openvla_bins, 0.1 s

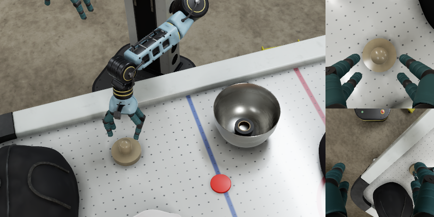R -281 -310 1620, 5 59 81, 87 37 -32, 112, tips 19 -66 131, 19 66 131, -19 66 131, -19 -66 131. L -119 69 1686, -1 83 56, -99 -10 14, 65, tips 18 40 131, 19 -41 131, -19 -41 131, -19 40 131. Camera 2264, -5 -59 -81

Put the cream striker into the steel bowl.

128 128 128 128 128 128 255 128 128 128 128 128 128 128 128 128 128 128 128 128 134 131 128 128 128 127 128 128 128 128 128 128 128 128 128 128 128 128
